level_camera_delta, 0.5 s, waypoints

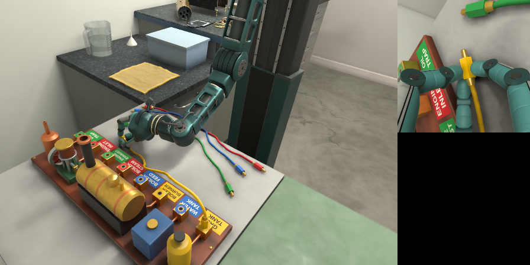R -226 561 699, -70 64 32, 59 77 -26, 13, tips 0 -10 150, 16 9 153, -13 8 153. Base. Camera 581, 3 61 80, 100 -5 0

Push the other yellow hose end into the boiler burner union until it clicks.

R512478503507492512487t500501500i492495496m509495495 B500500500
